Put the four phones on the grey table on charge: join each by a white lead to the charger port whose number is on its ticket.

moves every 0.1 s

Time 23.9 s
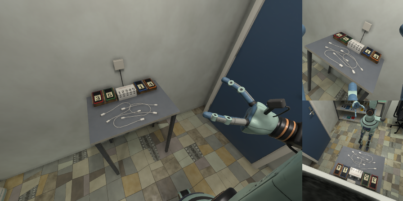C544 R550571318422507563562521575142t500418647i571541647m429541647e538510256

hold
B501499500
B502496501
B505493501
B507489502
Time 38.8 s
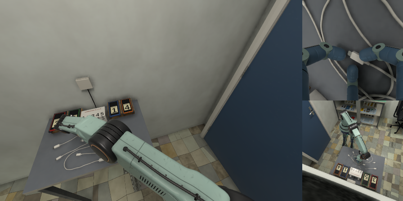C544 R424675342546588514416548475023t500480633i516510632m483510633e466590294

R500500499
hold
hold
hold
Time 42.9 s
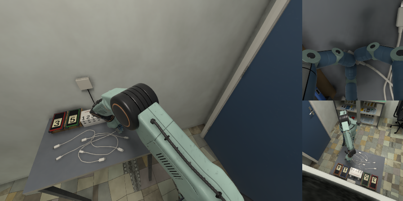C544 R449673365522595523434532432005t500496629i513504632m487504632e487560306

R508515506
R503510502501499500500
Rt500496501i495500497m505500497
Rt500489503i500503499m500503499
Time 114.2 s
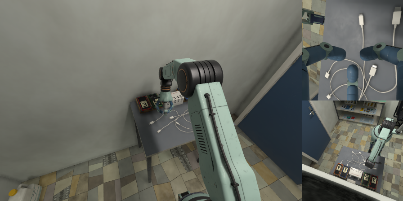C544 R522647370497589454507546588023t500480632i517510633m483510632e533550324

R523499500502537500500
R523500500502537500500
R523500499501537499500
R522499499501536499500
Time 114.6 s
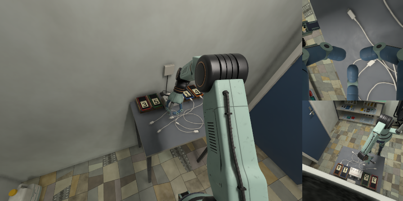C544 R531647370474590465554544571023t500480632i517510633m483510632e544543320

R521500499501536499500
R522501499501537499500
R521501499501536498500
R520503498501536498500
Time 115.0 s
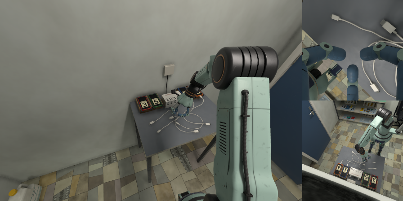C544 R540647370461591485585542532023t500480632i517510633m483510632e551536314

R519506498501536498500
R518510498500537498500
R516514499500537498500
R513521499500535498500
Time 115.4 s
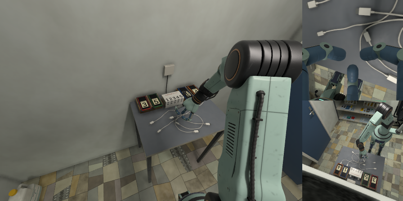C544 R547652370461592507590540482023t500480632i517510633m483510632e555532308

R510525499500533498500
R506528498500527498500
R502528499500520498500
R500522499500514499500
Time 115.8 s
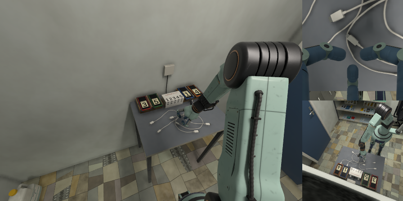C544 R551663370469592522576538447023t500480632i517510633m483510632e555534311

R500513499500508499500
R500506500
R499502500500501500500
hold
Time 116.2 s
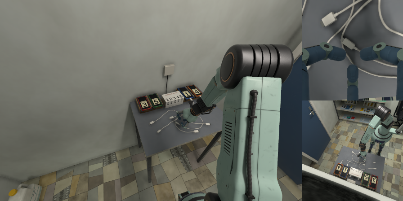C544 R551667370471593524572538441023t500480632i517510633m483510632e555535312

hold
R497502502499499499500
R493506504499499498500
R488513506498498497500
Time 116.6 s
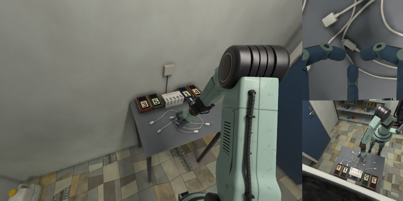C544 R549668371472593523573536441023t500480632i517510633m483510632e554536313

R486517507498498497500
R489516506
R494512504500499499500
R498506501
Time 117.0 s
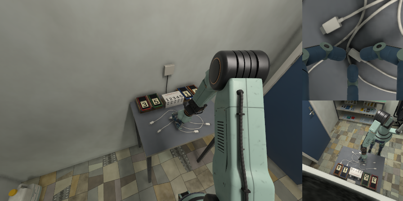C544 R545675373474595520575532442023t500480632i517510633m483510632e551541318

R500502500500500500500
R500500500
hold
hold
R500501500500499500500
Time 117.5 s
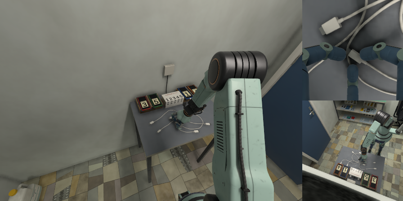C544 R545675373474595520575532442023t500480632i517510633m483510632e551541318

R500502500
R501503500500499500500
hold
R500501500
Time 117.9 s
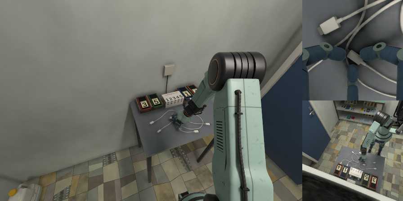C544 R545676373474595520576532444023t500480632i517510633m483510632e551542319

hold
Rt500505500i496497500m504498500
R500501500
Ri496497500m504498500
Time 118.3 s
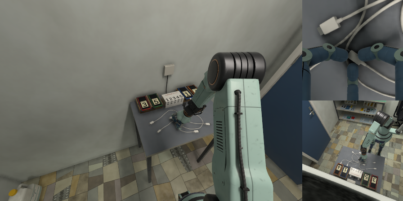C544 R545677373474595520576532444016t500485632i514508633m486508632e551542319

Rt500504500i495497500m504497500
Rt500504500i495498500m504497500
Rt500504500i499500500m500499500
Rt500504500m500501499
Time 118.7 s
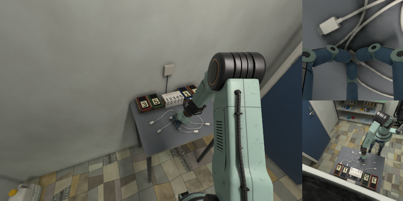C544 R545677373474595520576532444011t500489632i513507634m487506633e551542319

Rt500504500i500501499m500501499
Rt500504500
Rt500505500
Rt500500499i498499499m502499499
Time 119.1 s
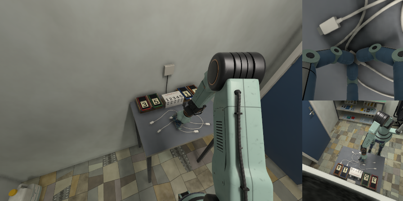C544 R545677373474595520576532444008t500494632i513507633m487507633e551542319

Rt500501498i495497497m505498497
Rt500502497i492496495m507496495
Ri492496495m508496495
hold
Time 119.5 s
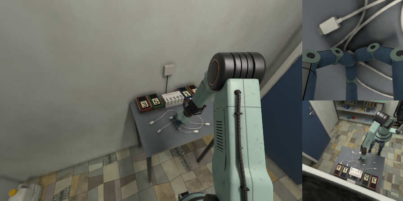C544 R545677373474595520576532444005t500496630i513504632m487505632e551542319

Ri492498495
hold
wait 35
R500499500
R500497500
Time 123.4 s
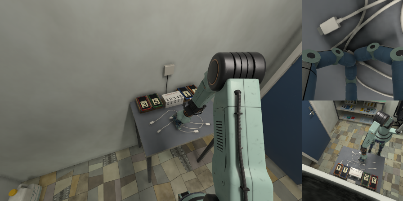C544 R545676373474595520576532444005t500496629i513504632m487504632e551542319

R500494500
R500492500
R500491500
R500491500
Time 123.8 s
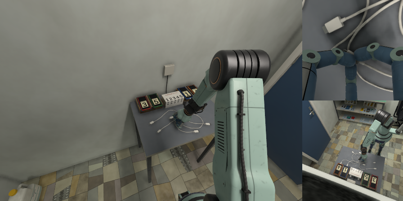C544 R545673373474595520576532444005t500496629i513504632m487504632e551540317

R500493500
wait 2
R500500500
hold
R498499499500499500500
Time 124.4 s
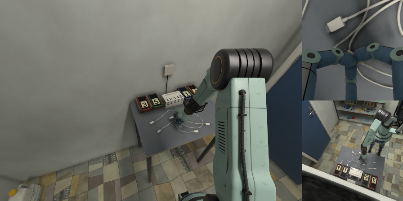C544 R545672373474595520576532444005t500496629i513504632m487504632e551539316

R495499497500496500500
R490499495500492500500
R483497492500487500500
R477496487500481500500
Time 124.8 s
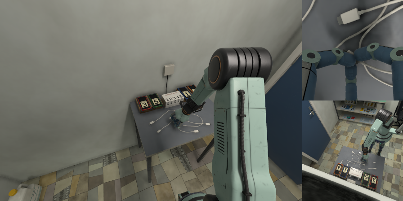C544 R539671370472595516584532456005t500496629i513504632m487504632e549538315

R472497482500476500500
R472498478499474500500
R474499476499473500500
R477501474500472501500
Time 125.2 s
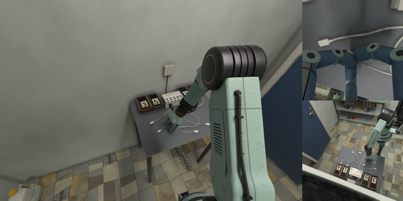C544 R527670360468595503594532492005t500496629i513504632m487504632e544537314

R481502472500472501500
R486505473499476500500
R490511477499481500500
R493514485500487501500
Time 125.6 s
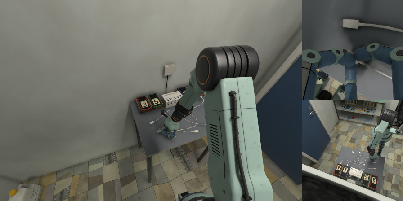C544 R521673349469595492592532523005t500496629i513504632m487504632e540537314

R497514494500494501500
R500510498t500499500i493499495m507499496
Rt500493502i498502498m502502498
Rt500487503i503505500m497505500
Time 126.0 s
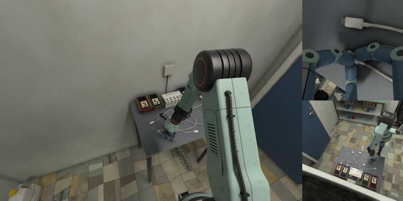C544 R521677348468594491591533526008t500492630i513504632m487505632e540540316

R500498500t500486503i505506501m496505501
R500497500i505506501m495505501
R500497500i503503501m497502501
R500495500i501501500
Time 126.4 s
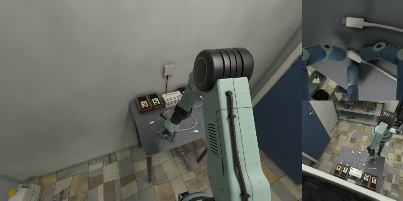C544 R521675348468594491591533526024t500481633i517510633m483510633e540539316

R500491501
R500485501499500502500
R500476500498500504500
R501465500498500506500
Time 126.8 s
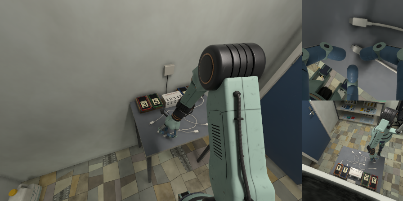C544 R521667348465593490590537525024t500480633i517510633m483510633e541535312

R501458500498500507500
R501458500498500507500
R501463501498500506500
R500472501498500505500
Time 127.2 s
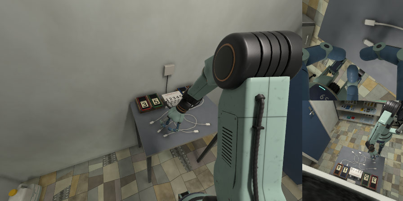C544 R521650348456589488586545524024t500480633i517510633m483510633e544527303

R500481501
R500490500499500502500
R500496500
hold
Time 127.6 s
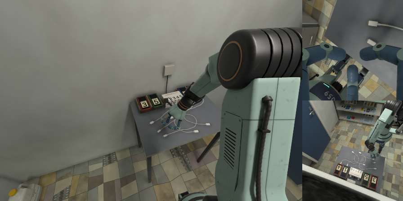C544 R521646348454588487585548524024t500480633i517510633m483510633e545525300

hold
Rt500499500
Rt500492506i506503506m494504506
Rt500475514i523513515m477513515
Rt500458516i539522516m462522516
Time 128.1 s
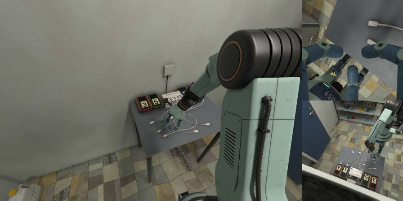C544 R521646348454588487585548524039t500472639i524514639m476514639e545525300

Rt500451509i546526508m455526508
Rt500465501i532518500m468518500
Rt500478497i519511497m481511497
Rm492505498
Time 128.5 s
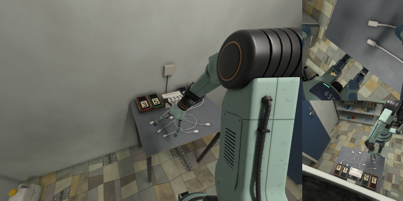C544 R521646348454588487585548524139t500423648i567539648m433539648e545525300

hold
hold
Rt500499500
R500500501t500505500i495497500m505497500
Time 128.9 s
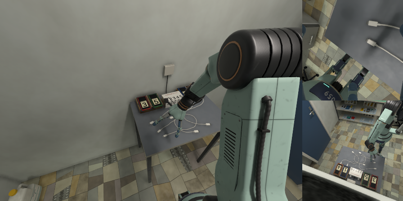C544 R521646348454588487585548524142t500418647i571541647m429541647e545525300

R503500504t500512500i489494500m510494500
R506500509499499501500m510494500
R512500519499498503500t500509499i491495499m509495499
R519501528499498505500t500506499i491495499m509495499
